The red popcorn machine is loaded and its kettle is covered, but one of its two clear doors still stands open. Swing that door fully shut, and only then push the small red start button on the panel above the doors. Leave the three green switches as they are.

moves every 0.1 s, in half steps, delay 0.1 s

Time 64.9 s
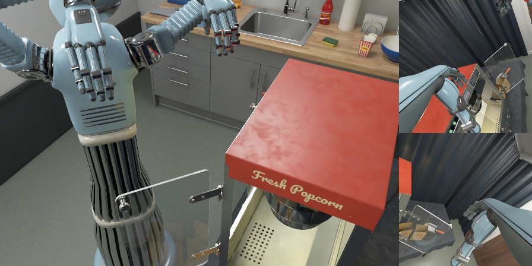C541 R444608422500600500529500404108t516523626i525655627m507655627r489656622l472656603e359582454 L510619490500600500471500596108t516477626i525345627m506345627r489344622l472344603e509625580

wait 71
Lt509494502i500495498m500498500
Lt539470499i501486493m500484498r499494499l499499499
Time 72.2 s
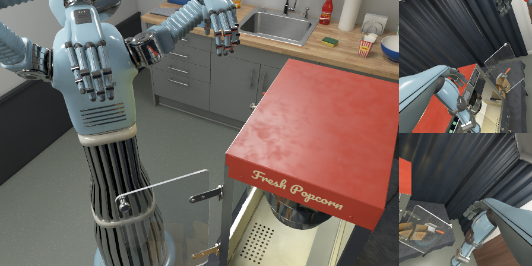C541 R444608422500600500529500404108t516523626i525655627m507655627r489656622l472656603e359582454 L510619490500600500471500596108t518476627i525344627m506344627r489344622l472344603e509625580

Lt560439481i503463475m499462489r497477492l496495496
Lt550417454i503463471m498452477r495465483l490487486
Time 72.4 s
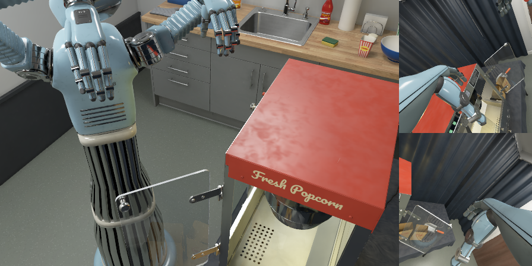C541 R444608422500600500529500404108t516523626i525655627m507655627r489656622l472656603e359582454 L510619490500600500471500596106t557448625i526325618m506325625r487334620l471344603e509625580

Lt506415438i502475476m498461472r493462471l486482477
Lt479442453i501490487m499480480r495478479l489487482
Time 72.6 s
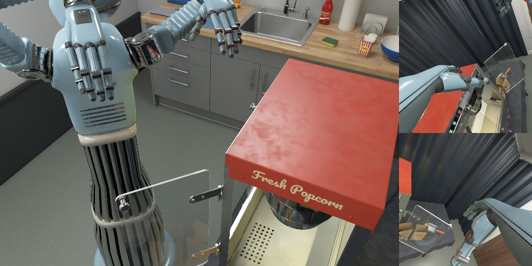C541 R444608422500600500529500404108t516523626i525655627m507655627r489656622l472656603e359582454 L510619490500600500471500596074t584388583i528303598m505292605r483306604l462333591e509625580

Lt474472478i501493489m500493490r497490487l493492486
Lt488493496i501497497m500502502l497497494
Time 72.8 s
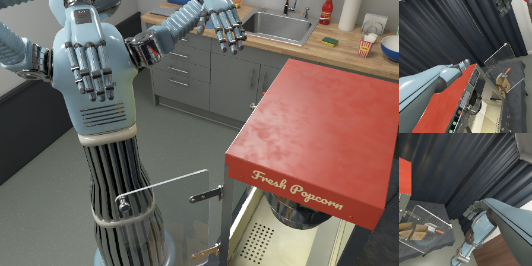C541 R444608422500600500529500404108t516523626i525655627m507655627r489656622l472656603e359582454 L510619490500600500471500596053t563362562i529299591m505286597r481298593l458328584e509625580

Lt495503508i502508513m500542534r501515517l498500500
Lt493510517i503519524m501614533r505574541l505536528
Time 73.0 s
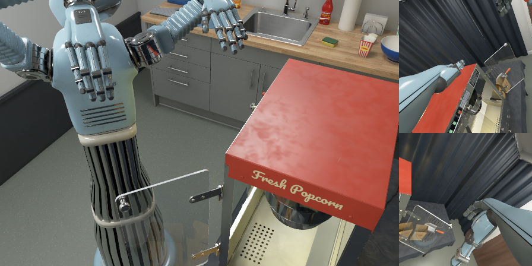C541 R444608422500600500529500404108t516523626i525655627m507655627r489656622l472656603e359582454 L510619490500600500471500596047t559362564i530299594m505298610r481300597l457328584e509625580

Lt484515520i503527529m501639476r509629510l516591522
Lt480514515i501523521m501596439r508619450l521607477
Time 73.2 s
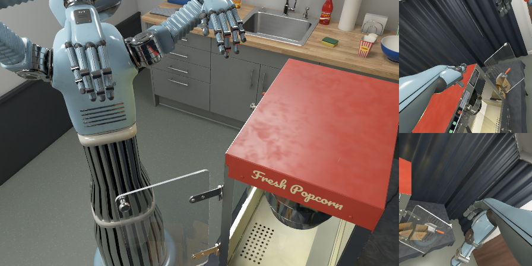C541 R444608422500600500529500404108t516523626i525655627m507655627r489656622l472656603e359582454 L510619490500600500471500596000t552370578i532316613m505404626r486379631l467372613e509625580

Lt483510508i500515512m501534449l513571447
Lt491505503i499509506l507521456
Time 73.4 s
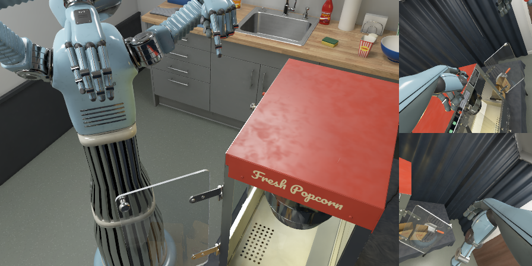C541 R444608422500600500529500404108t516523626i525655627m507655627r489656622l472656603e359582454 L510619490500600500471500596000t538378585i532329624m506436577r490441576l476442576e509625580

Lt497503502m500501492r500501491l503501485
Lt499501501r500500497
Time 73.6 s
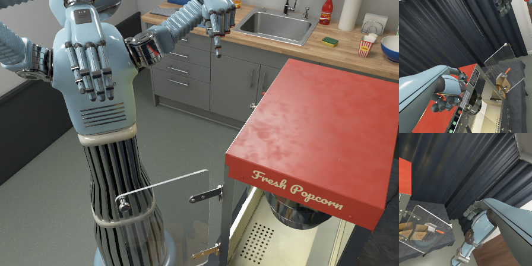C541 R444608422500600500529500404108t516523626i525655627m507655627r489656622l472656603e359582454 L510619490500600500471500596000t535380586i532332626m506438573r490443568l478443561e509625580

L495502491i500501501m500500495r500500497l501500497
L489508472501504502500t499500499r500500497
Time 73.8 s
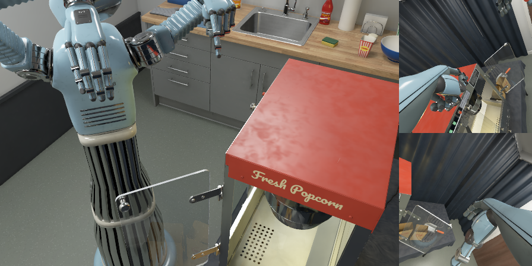C541 R444608422500600500529500404108t516523626i525655627m507655627r489656622l472656603e359582454 L510619490500600500471500596000t535381587i531333627m506437570r491442567l479443561e509625580

L481514448501506502500r500500497
R499500498 L473520423501508502500l500500498
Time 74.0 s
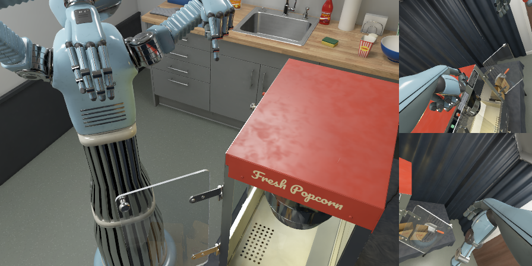C541 R444608423500600500529500404108t516523626i525655627m507655627r489656622l472656603e359582454 L509620486499600501472499596000t534381586i531333627m506438569r491443565l479443558e510624579

L468524409503510503500r500499498
L464526404503510503500
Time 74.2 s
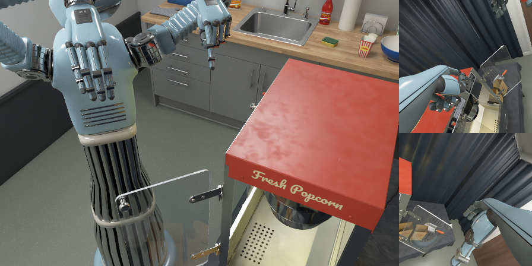C541 R444608422500600500529500404108t516523626i525655627m507655627r489656622l472656603e359582454 L504624475498600502477497597000t534381585i531333627m506438569r491442563l478443557e516620569

L463528403501510502500
L461528401501510502500
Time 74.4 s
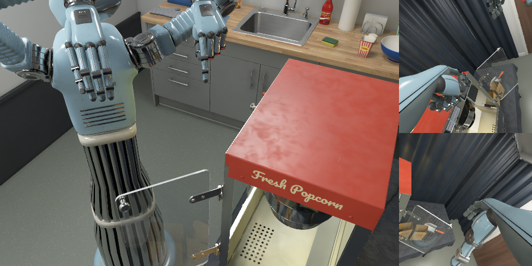C541 R444608422500600500529500404108t516523626i525655627m507655627r489656622l472656603e359582454 L500627464498600504480496598000t534381585i531333627m506438569r491442563l478443557e521618559

L463528400501510502500
R499500498 L463526400500510503500
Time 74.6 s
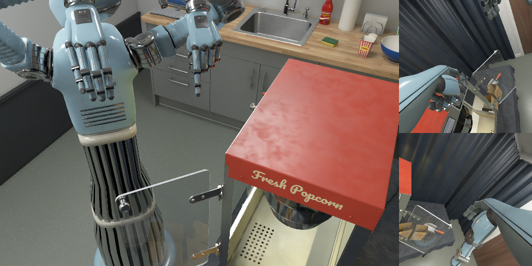C541 R444608422500600500529500404108t516523626i525655627m507655627r489656622l472656603e359582454 L497629456497600505483495598000t534381585i531333627m506438569r491442563l478443557e524618552

L461528401500510503500
L461528401498508501500e510508393
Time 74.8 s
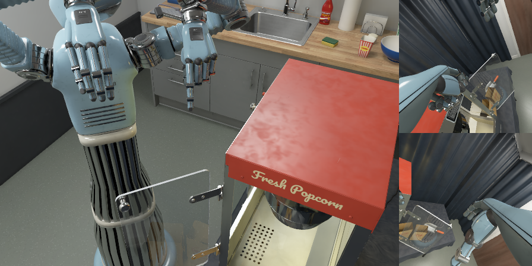C541 R444608422500600500529500404108t516523626i525655627m507655627r489656622l472656603e359582454 L492633442496600506488494599000t534381585i531333627m506438569r491442563l478443557e528620533

L461528401498508501500e501508398
L461528401498508501500
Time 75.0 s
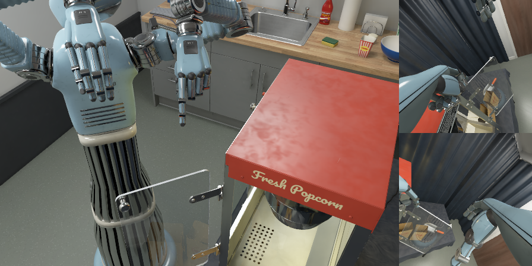C541 R444608422500600500529500404108t516523626i525655627m507655627r489656622l472656603e359582454 L488636432496600506491493599000t534381585i531333627m506438569r491442563l478443557e529620521

L461530401498506501500
L461528401498506501500
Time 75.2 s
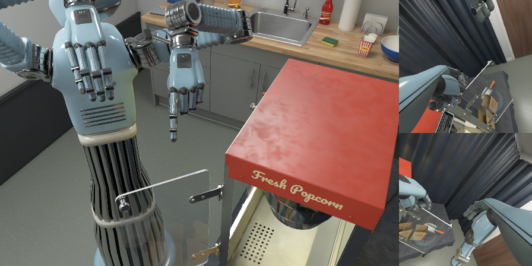C541 R444608422500600500529500404108t516523626i525655627m507655627r489656622l472656603e359582454 L484639421495600507494493600000t534381585i531333627m506438569r491442563l478443557e527622510

L461532404498506501500
L462538408498506501500
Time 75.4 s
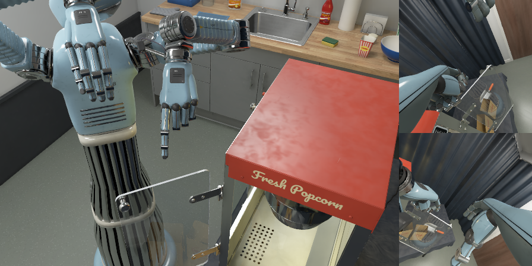C541 R444608422500600500529500404108t516523626i525655627m507655627r489656622l472656603e359582454 L479643410495600507496492600000t534381585i531333627m506438569r491442563l478443557e524624499

L469550426500506500500
L478566450503506500500
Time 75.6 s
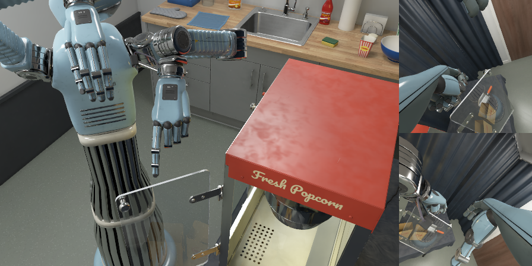C541 R444608422500600500529500404108t516523626i525655627m507655627r489656622l472656603e359582454 L476646403494600508498492600000t534381585i531333627m506438569r491442563l478443557e523625495

L487570476503506500500e498524486
L496558495503504500500e504520499
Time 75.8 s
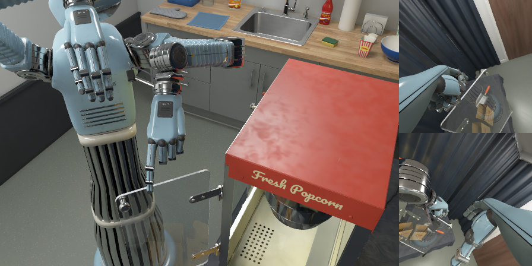C541 R444608422500600500529500404108t516523626i525655627m507655627r489656622l472656603e359582454 L474656398495599511502490599000t534381585i531333627m506438569r491442563l478443557e521630489

L501538504503502500500e505514503
hold
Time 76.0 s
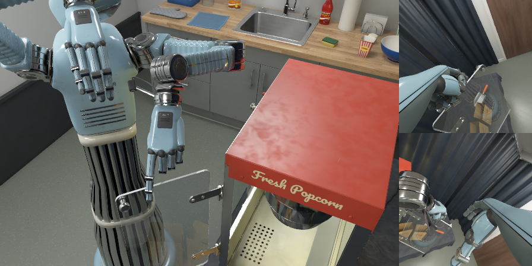C541 R444608422500600500529500404108t516523626i525655627m507655627r489656622l472656603e359582454 L474661399495599512502488599000t534381585i531333627m506438569r491442563l478443557e522632489

hold
hold
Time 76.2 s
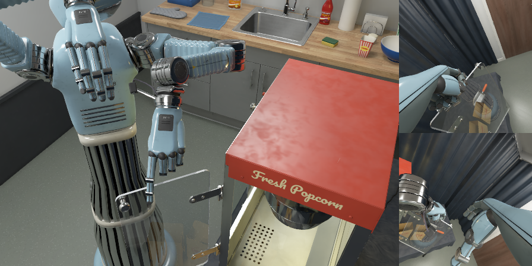C541 R444608422500600500529500404108t516523626i525655627m507655627r489656622l472656603e359582454 L474661399495599512502488599000t534381585i531333627m506438569r491442563l478443557e522632490

hold
L501500502
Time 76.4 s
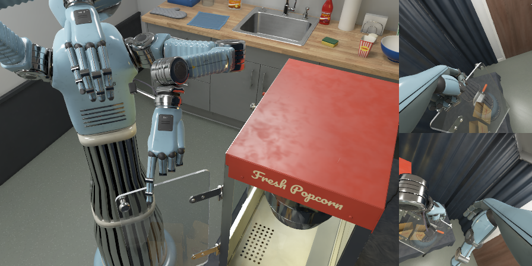C541 R444608422500600500529500404108t516523626i525655627m507655627r489656622l472656603e359582454 L474661399495599512502488599000t534381585i531333627m506438569r491442563l478443557e522632490

L496500511503500500500
L490498528504502502500
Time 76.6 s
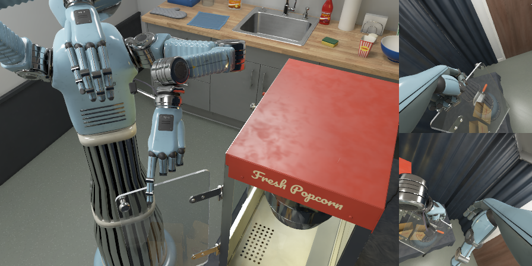C541 R444608422500600500529500404108t516523626i525655627m507655627r489656622l472656603e359582454 L474661399494599512502488599000t534381585i531333627m506438569r491442563l478443557e522632490

L486494544504504502500
L482496558507506502500
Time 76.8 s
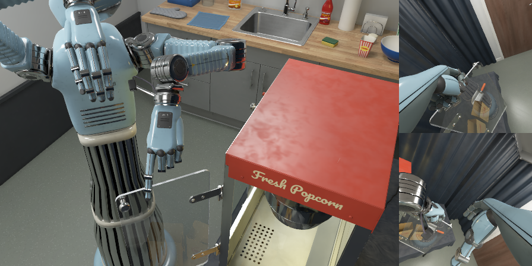C541 R444608422500600500529500404108t516523626i525655627m507655627r489656622l472656603e359582454 L473661403494599514503487599000t534381585i531333627m506438569r491442563l478443557e522631491

L481494572510504502500
L483492584514502504500
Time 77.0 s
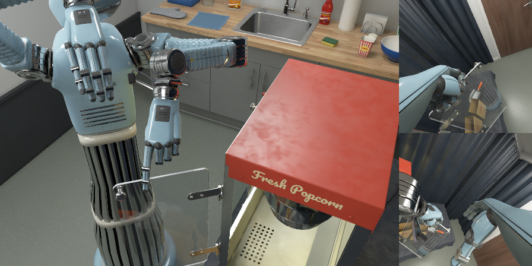C541 R444608422500600500529500404108t516523626i525655627m507655627r489656622l472656603e359582454 L470660412493598517506483598000t534381585i531333627m506438569r491442563l478443557e525630496

L490490591517502501500
L499488594518500500500
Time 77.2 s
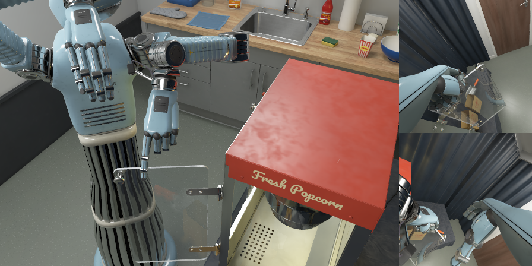C541 R444608422500600500529500404108t516523626i525655627m507655627r489656622l472656603e359582454 L469659422493597523506478597000t534381585i531333627m506438569r491442563l478443557e526628501

L509488593520498501500
L519490592520496501500
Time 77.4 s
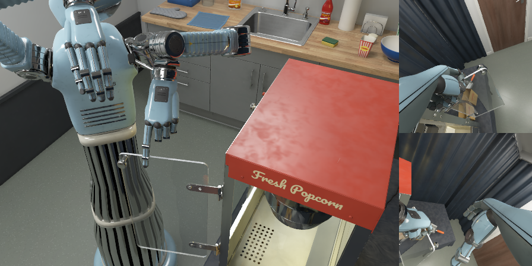C541 R444608422500600500529500404108t516523626i525655627m507655627r489656622l472656603e359582454 L469658430493596527506473596000t534381585i531333627m506438569r491442563l478443557e527627503

L532490589520494501500
L541490584520494501500
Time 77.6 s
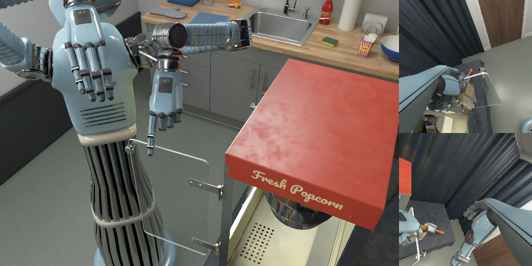C541 R444608422500600500529500404108t516523626i525655627m507655627r489656622l472656603e359582454 L473657443491593535503466594000t534381585i532333627m506438569r491442563l478443557e529625514

L550490578520492501500
L559490573517490501500
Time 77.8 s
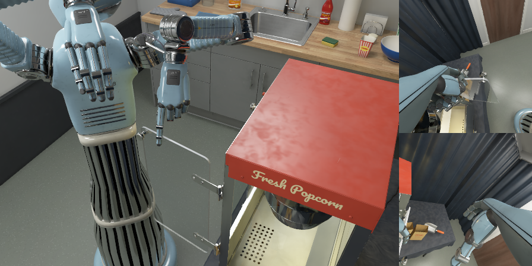C541 R444608422500600500529500404108t516523626i525655627m507655627r489656622l472656603e359582454 L478656452490591540501459591000t534381585i532333627m506438569r491442563l478443557e530623523

L565492565511486501500
L571496560507484499500
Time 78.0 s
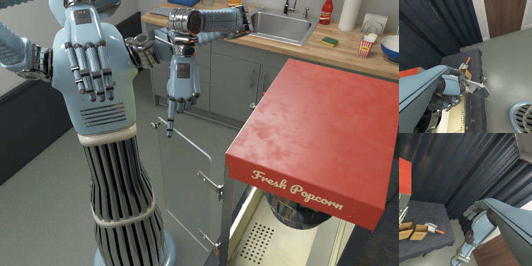C541 R444608422500600500529500404108t516523626i525655627m507655627r489656622l472656603e359582454 L483655457488589543498456590000t534381585i532333627m506438569r491442563l478443557e530623528

L576498553505482496500
L578500543499478493500
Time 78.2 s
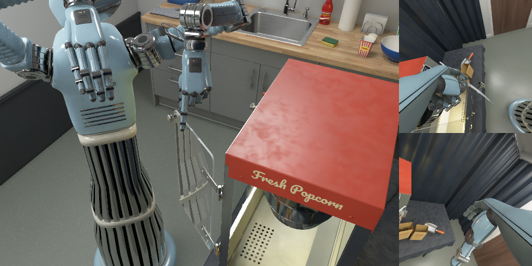C541 R444608422500600500529500404108t516523626i525655627m507655627r489656622l472656603e359582454 L491655464485589544492455589000t534381585i532333627m506438569r491442563l478443557e528621539

L579502532495476491500
L578504522492476491500e473492566
